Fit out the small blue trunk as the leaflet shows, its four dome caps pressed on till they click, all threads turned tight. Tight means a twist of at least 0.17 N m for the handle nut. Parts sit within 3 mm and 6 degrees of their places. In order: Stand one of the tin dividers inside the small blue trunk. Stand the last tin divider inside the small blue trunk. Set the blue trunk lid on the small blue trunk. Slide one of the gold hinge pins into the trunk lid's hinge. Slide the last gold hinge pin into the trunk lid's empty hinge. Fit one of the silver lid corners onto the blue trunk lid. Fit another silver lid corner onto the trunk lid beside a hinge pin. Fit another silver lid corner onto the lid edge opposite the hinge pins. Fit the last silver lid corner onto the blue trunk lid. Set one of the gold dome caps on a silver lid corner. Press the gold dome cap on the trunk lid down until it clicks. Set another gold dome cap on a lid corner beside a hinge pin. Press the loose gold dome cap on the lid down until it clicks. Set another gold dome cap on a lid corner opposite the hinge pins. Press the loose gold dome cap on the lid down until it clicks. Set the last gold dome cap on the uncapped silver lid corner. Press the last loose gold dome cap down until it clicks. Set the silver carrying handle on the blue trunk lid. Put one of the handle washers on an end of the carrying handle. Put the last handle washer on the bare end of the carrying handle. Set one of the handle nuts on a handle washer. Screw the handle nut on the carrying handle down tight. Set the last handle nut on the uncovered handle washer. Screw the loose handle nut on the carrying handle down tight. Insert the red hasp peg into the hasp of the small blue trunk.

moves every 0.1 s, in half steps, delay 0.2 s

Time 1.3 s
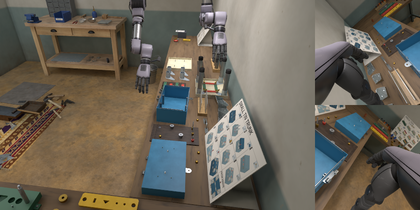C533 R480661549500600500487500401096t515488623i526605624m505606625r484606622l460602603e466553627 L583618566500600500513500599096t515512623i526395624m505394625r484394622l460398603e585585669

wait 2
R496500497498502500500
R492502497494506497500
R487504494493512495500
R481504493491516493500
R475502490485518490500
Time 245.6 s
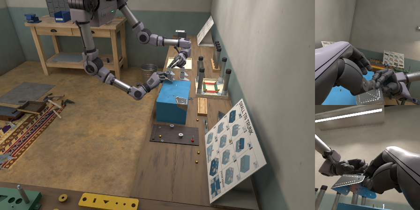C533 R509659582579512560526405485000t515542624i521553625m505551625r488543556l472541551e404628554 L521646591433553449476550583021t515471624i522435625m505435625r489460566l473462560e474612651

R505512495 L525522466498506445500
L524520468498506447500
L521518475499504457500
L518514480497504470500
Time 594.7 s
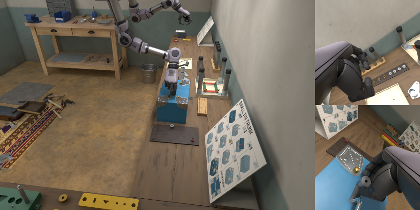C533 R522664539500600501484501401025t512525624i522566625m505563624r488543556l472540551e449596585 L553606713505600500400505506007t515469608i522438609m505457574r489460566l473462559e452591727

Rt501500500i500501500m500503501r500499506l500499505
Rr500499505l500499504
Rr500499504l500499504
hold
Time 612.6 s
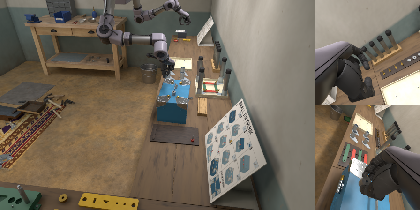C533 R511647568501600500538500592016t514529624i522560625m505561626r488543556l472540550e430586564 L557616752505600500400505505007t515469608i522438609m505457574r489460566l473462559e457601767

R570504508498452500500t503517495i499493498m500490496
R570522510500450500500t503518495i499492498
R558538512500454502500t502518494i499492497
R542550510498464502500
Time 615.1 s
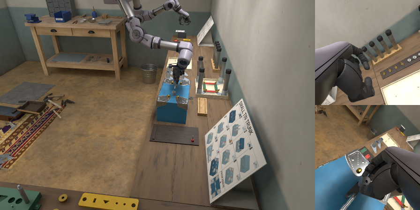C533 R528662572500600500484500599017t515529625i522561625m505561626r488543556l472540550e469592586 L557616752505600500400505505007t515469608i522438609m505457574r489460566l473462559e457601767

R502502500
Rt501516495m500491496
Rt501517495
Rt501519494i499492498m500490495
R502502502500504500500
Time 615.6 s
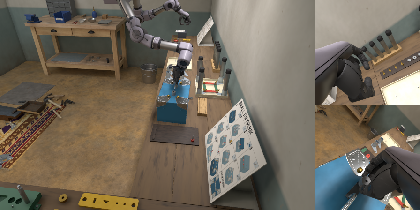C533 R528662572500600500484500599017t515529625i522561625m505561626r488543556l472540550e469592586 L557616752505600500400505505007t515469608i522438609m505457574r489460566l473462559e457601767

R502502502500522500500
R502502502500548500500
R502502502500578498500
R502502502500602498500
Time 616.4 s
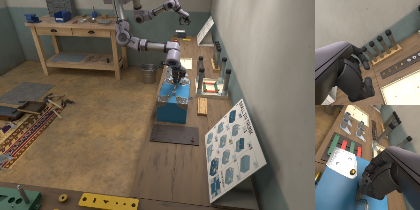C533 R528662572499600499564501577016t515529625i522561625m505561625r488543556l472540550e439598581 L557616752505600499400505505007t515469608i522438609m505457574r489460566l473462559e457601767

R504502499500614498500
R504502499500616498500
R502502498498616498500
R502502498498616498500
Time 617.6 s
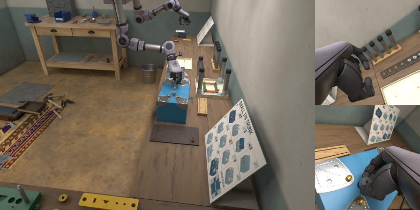C533 R529662571501600500534500406016t513529624i522559625m505561625r488543556l472540550e442608618 L557616752505600500400505505007t515469608i522438609m505457574r489460566l473462559e457601767

Rt501505499i500499499m500497499
Rt500499500i500501500m500500499
Rm500501500
Rt500499500i500501500m500501500
Ri500501500m500501500
Rt500497500i500503500m500503500
Rt501495499i501507500m500507499r500499503l500499503
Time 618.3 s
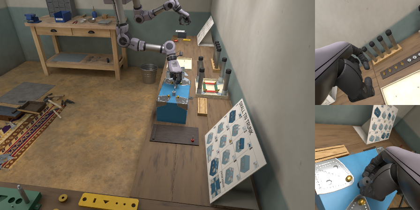C533 R529662571500600500534499406021t513526625i522561625m505563626r488543556l472540550e442608619 L557616752505600500400505505007t515469608i522438609m505457574r489460566l473462559e457601767

Rt502496500m500506500r500497506l501498505
Rt502500500m500503500r500497507l501497506
Ri500502500r500499506l500499505
R500498498t501502500r500500504l500500504
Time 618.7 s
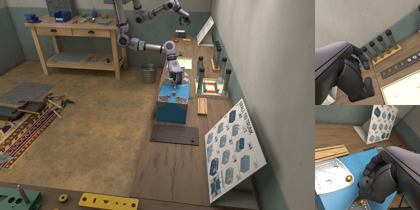C533 R529663571500600500534499406031t514522624i522568625m505569625r489540561l473538555e442608619 L557616752505600500400505505007t515469608i522438609m505457574r489460566l473462559e457601767

Rr500500503
hold
R500500502500496500500
R500500502500478500500
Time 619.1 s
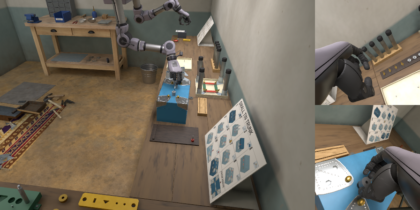C533 R529662571500600500534499406030t515524624i522569625m505569625r489540566l473538559e442608618 L557616752505600500400505505007t515469608i522438609m505457574r489460566l473462559e457601767

R500500500500454500500
R498500500500426502500
R500500500500404500500
R500498500500394498500
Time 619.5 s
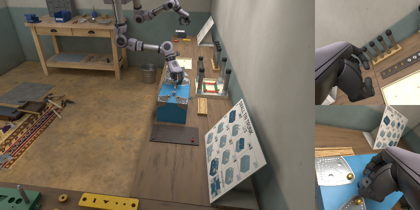C533 R529662572499600500563500422030t515524624i522569625m505569625r489540566l473538559e435608615 L557616752505600500400505505007t515469608i522438609m505457574r489460566l473462559e457601767

R498498500502392498500
R500498502502392500500
R500498500502392500500
R500498500502394500500
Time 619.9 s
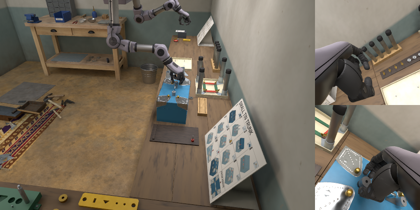C533 R529663572500600499600500491030t515524624i522569625m505569625r489540566l473538559e428604597 L557616752505600500400505505007t515469608i522438609m505457574r489460566l473462559e457601767

R498498500502390500500
R500498500502390500500
R500496500502390500500
R500496500502390502500
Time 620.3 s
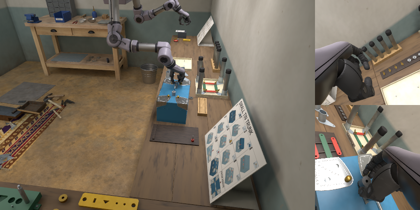C533 R528663572500600498576501565030t515524624i522569625m505569625r489540566l473538559e437598582 L557616752505600500400505505007t515469608i522438609m505457574r489460566l473462559e457601767

R498498500502392502500
R500498500502390502500
R500498500501394504500
R500498500501390504500
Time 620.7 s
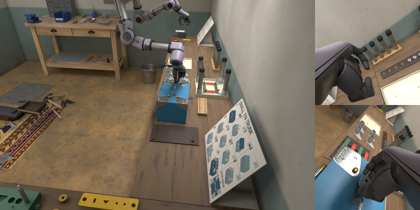C533 R528663572502600499505501600030t515524624i522569625m505569625r489540566l473538559e461594583 L557616752505600500400505505007t515469608i522438609m505457574r489460566l473462559e457601767

R500498502501394504500
R498498502498412502500
R498500502498436502500
R498500500498464502500
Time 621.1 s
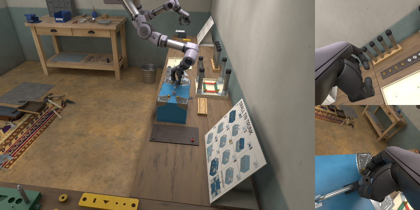C533 R528663572502600501437500577030t515524624i522569625m505569625r489540566l473538559e482587593 L558616752505600500400505505007t515469608i522438609m505457574r489460566l473462559e457601767

hold
hold
hold
Rt500502500i500499500m500498500
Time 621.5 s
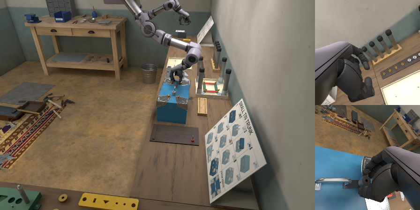C533 R528663572501600501425500566030t515524624i522569625m505569625r489540566l473538559e485585595 L557616752505600500400505505007t515469608i522438609m505457574r489460566l473462559e457601767

R498500502t500505500i500496500m500495500
Rt500505500m500495500
Rt500505500i500496500m500495500
Rt500500499i500496500m500494500
Rt500499500i500496500m500495500
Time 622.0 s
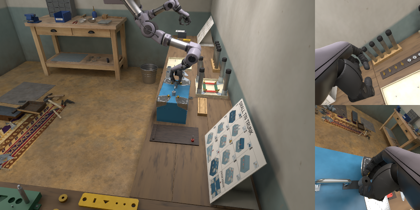C533 R528663572501600500425500566023t515527625i522565625m505564626r489540566l473538559e485586595 L557616752505600500400505505007t515469608i522438609m505457574r489460566l473462559e457601767

Ri500496500m500494500
R500500500500504500500i500495500m500500499
R500500500500522500500t500504499i500499500m500498499
R500500498500546500500t501510498i500498499m500496498r500500499l500500499
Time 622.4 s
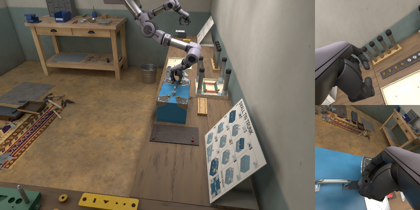C533 R527663572501600501425500567020t515526625i522561625m505559626r489540566l473538559e485586595 L557616752505600500400505505007t515469608i522438609m505457574r489460566l473462559e457601767

R500502498500574500500t501515497i500496498m500494498r500500497l500500497
R500502500500598500500t502516496i499493498m500492497
R498500500500606500500t503516495i499492497m500491496r500500497l500500498
R498500500500606498500t503516495r500500497l500500498
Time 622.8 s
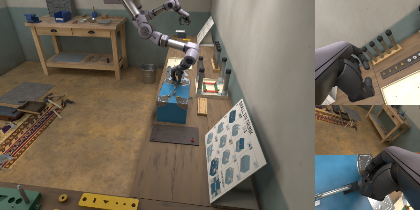C533 R528663572500600499460501592017t514529624i522561625m505559625r489540564l473538557e473590588 L557616752505600500400505505007t515469608i522438609m505457574r489460566l473462559e457601767

R498502500500608498500l500500498
R498500500502610498500r500500497l500500498
R498500500502608498500l500501498
R498500502500608498500r500501497l500501498
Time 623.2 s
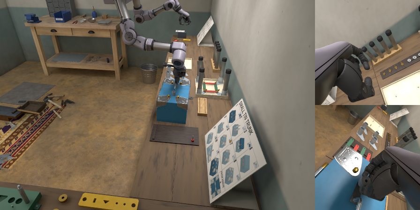C533 R528663572499600498538502592016t514529624i522561625m505558625r489540561l473538555e448596581 L557616752505600499400505505007t515469608i522438609m505457574r489460566l473462559e457601767

R498502502500606498500
R498502502499610496500r500501498l500501498
R498500502499608496500
R498500502498610498500
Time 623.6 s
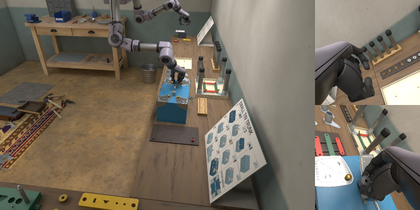C533 R528663572498600499593502537016t514529624i522561625m505558625r488541557l473539552e430601588 L557616752505600499400505505007t515469608i522438609m505457574r489460566l473462559e457601767

R498500502498608498500r500502499l500501499
R499500504498608498500
R501500504498608500500
R501500504498604500500
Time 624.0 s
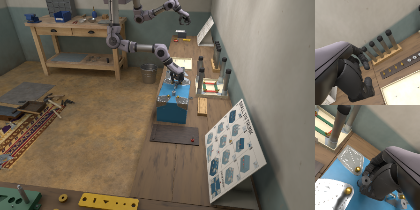C533 R528663571499600500590501457016t515529624i522562625m505559625r488543556l472540551e430607608 L557616752505600500400505505007t515469608i522438609m505457574r489460566l473462559e457601767

R501500504496588501500
R503500504496562501500
R503500504498534500500
hold
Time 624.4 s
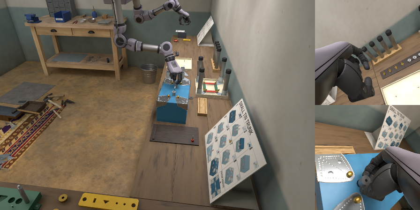C533 R528663571499600500543500409016t515529624i522562625m505559625r488543556l472540550e441608618 L557616752505600500400505505007t515469608i522438609m505457574r489460566l473462559e457601767

hold
Rt502512497i499493498m500493497
R502498502t501504499i500498499m500497499
Rt500499500i500501500m500501500
hold
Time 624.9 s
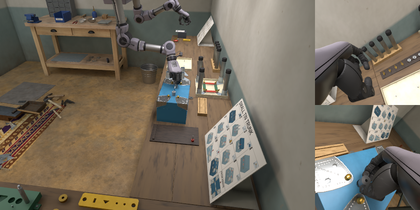C533 R528663571498600499534500406018t514528624i522563625m505559626r488543556l472540550e442608619 L557616752505600500400505505007t515469608i522438609m505457574r489460566l473462559e457601767

Rt500499500i500501500m500501500
Ri500501500m500501500
Rt500497500i500503500m500503500
Rt500495500i500505500m500507499r500499503l500499502
Rt501496500m500510499r500497506l501498505
Rt501499500m500509499r500497507l501498506
Rt501502500m500505500r500498506l500498505
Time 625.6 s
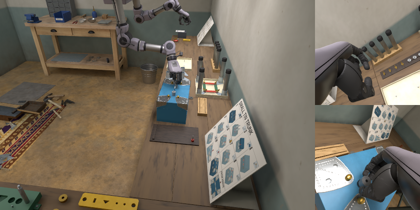C533 R528663572499600499534500406028t514524624i522567625m505565625r488542557l472540552e442608619 L557616752505600500400505505007t515469608i522438609m505457574r489460566l473462559e457601767

Rt500502500m500499500r500500504l500499504
R500498500r500500503
Rm500497500l500500502
R500498500500496500500
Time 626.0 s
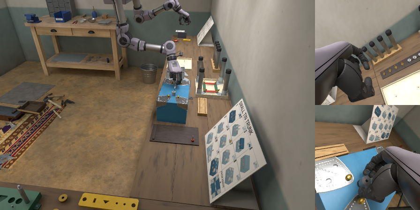C533 R528663572498600499534500406030t515525624i522569625m505571625r489540565l473537558e442608619 L557616752505600500400505505007t515469608i522438609m505457574r489460566l473462559e457601767

R500500500500478500500
R500500500500454500500
R498502500502426502500
R498500500502404500500
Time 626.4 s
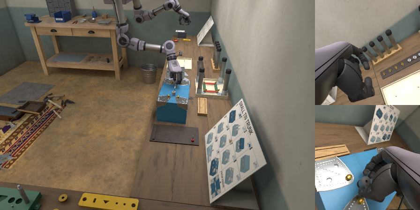C533 R528662572498600499545500410029t515525624i522569625m505569625r489540566l473537560e438608617 L557616752505600500400505505007t515469608i522438609m505457574r489460566l473462559e457601767

R500498500502396500500
R500498500500394500500
R500498500502390500500
R498498500504390499500
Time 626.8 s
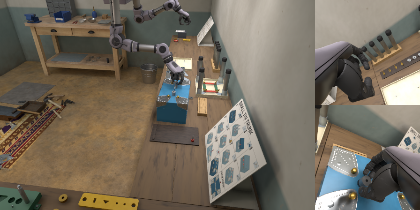C533 R528663572498600498592502460029t515525624i522569625m505569625r489540566l473537560e429606603 L557616752505600500400505505007t515469608i522438609m505457574r489460566l473462559e457601767

R500498500504390499500
R500498500504390499500
R500498500504392499500
R500496500504394499500
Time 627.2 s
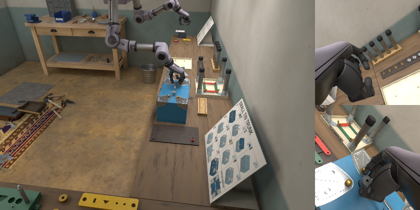C533 R528663572499600497592502540029t515525624i522569625m505569625r489540566l473537560e433600585 L557616752505600500400505505007t515469608i522438609m505457574r489460566l473462559e457601767

R500496500504392499500
R500498500502392502500
R500498500500390502500
R500498500500392502500
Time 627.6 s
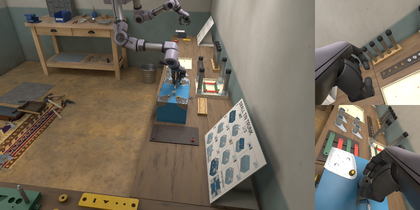C533 R528663572501600498535501594029t515525624i522569625m505569625r489540566l473537560e454595582 L557616752505600500400505505007t515469608i522438609m505457574r489460566l473462559e457601767

R500498500501392504500
R500498502501394504500
R500498502501414504500
R498500502499438504500
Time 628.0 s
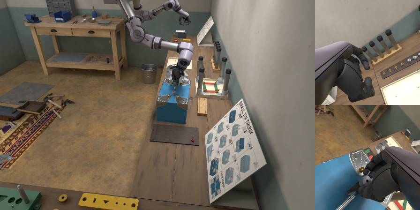C533 R528663572502600500456501590029t515525624i522569625m505569625r489540566l473537560e478589591 L557616752505600500400505505007t515469608i522438609m505457574r489460566l473462559e457601767

R500500500498466502500
hold
hold
hold
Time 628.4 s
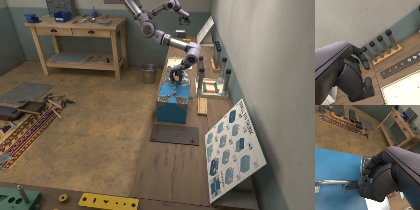C533 R528663572501600501426500567029t515525624i522569625m505569625r489540566l473537560e485586595 L557616752505600500400505505007t515469608i522438609m505457574r489460566l473462559e457601767

Rt500501500i500499500m500499500
Rt500504500i500496500m500496500
Rt500504500
Rt500504500i500496500m500496500
Rt500499500i500496500m500496500
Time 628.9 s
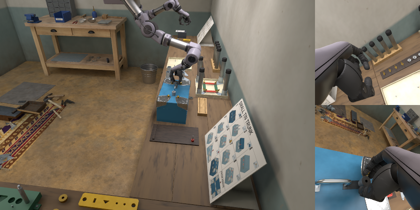C533 R528663572501600500426500567025t515527624i522566625m505566625r489540566l473537560e485586595 L557616752505600500400505505007t515469608i522438609m505457574r489460566l473462559e457601767

Ri500496500m500496500
Ri500496500m500496500
Ri500495500m500496500
Rt500502500i500499500m500501500
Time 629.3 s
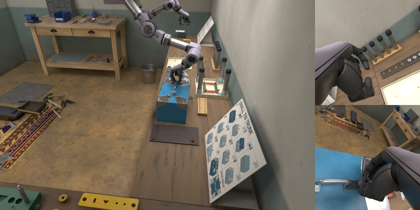C533 R527663572501600500426500567020t515526624i522561626m505561625r489540566l473537560e485586595 L557616752505600500400505505007t515469608i522438609m505457574r489460566l473462559e457601767

Rt501509499i500497499m500498499r500500499l500500499
Rt501515496i500494497m500495497r500500497l500500497
Rt501515496i499493497m500493497
Rt501511497i500494498m500495498r500500497l500500497
Rr500500497l500500498
Rl500500498
Rm500495498r500500497l500500498
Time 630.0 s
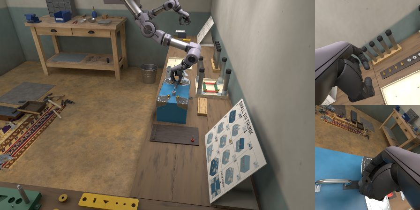C533 R528663572501600500426500567017t515528624i522561625m505561625r489540562l473538556e485585595 L557616752505600500400505505007t515469608i522438609m505457574r489460566l473462559e457601767

Rt501511497l500501498
Rt501512497i499493498m500494498r500501497l500501498
R500500502500504500500l500501498
R500500502500522500500r500501498
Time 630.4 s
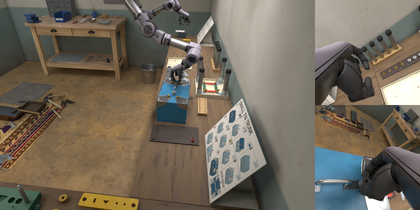C533 R528663572501600500426500567017t515528624i522561625m505561625r489540559l473538553e485585595 L557616752505600500400505505007t515469608i522438609m505457574r489460566l473462559e457601767

R500500502500546500500t501513497r500501499l500501499
R500502502500574500500t501514496r500501499l500501499
R500502500500594498500r500501499
R500502500500606498500t501516495i499492497m500493497r500501499l500501499
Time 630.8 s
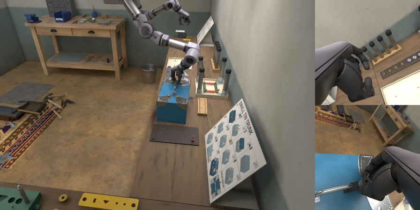C533 R528663572500600499452501588017t515528624i522560625m505560625r488542557l472539552e478588591 L557616752505600500400505505007t515469608i522438609m505457574r489460566l473462559e457601767

R500502502500608498500
R500500502502610498500
R500500500502610498500
R500502500502608498500
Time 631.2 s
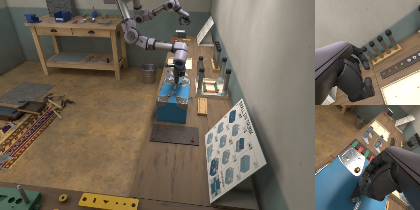C533 R528663572500600498529502596017t514528624i522560625m505560625r488543556l472540551e454596582 L557616752505600499400505505007t515469608i522438609m505457574r489460566l473462559e457601767

R500502500500608498500
R500502500500606498500t504516496i499493498
R500502502497608496500
R498500500498610498500
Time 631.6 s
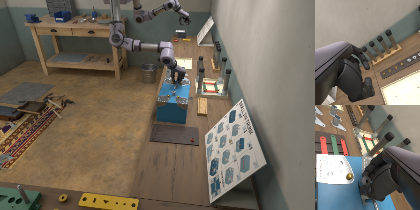C533 R528663572498600499589502546017t513529624i522560625m505561625r488543556l472540551e433600585 L557616752505600499400505505007t515469608i522438609m505457574r489460566l473462559e457601767

R498502502498608498500
R500502500496608499500
R500502502496606501500
R500502502498608500500
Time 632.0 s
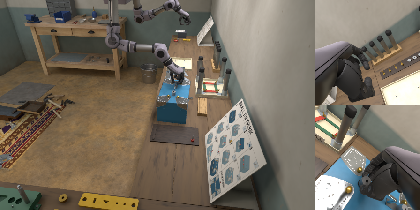C533 R528663572499600500594501466017t515530624i522561625m505561625r488543556l472540551e428606603 L557616752505600500400505505007t515469608i522438609m505457574r489460566l473462559e457601767

R500502502496604501500
R498502502496584503500
R498500502498560502500
R498500502498532502500
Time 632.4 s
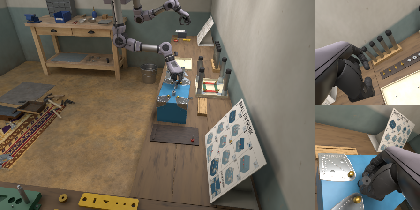C533 R528663572499600500547501412017t515530624i522561625m505562625r488543556l472540551e439608617 L557616752505600500400505505007t515469608i522438609m505457574r489460566l473462559e457601767

R500500502498510502500
R500500502498502502500
hold
hold
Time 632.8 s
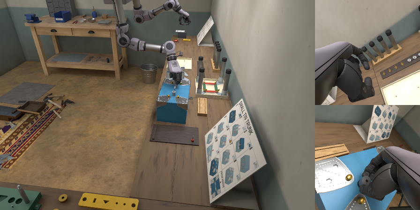C533 R528663572499600500533500406017t515530624i522561625m505562625r488543556l472540551e442608619 L557616752505600500400505505007t515469608i522438609m505457574r489460566l473462559e457601767

Rt501510497i499493498m500493497
Rt500503499i500498499m500498499
Rt500499500i500501500m500501500
R498498502
Rt500499500i500501500m500501500
R500498502500496500500t500499500
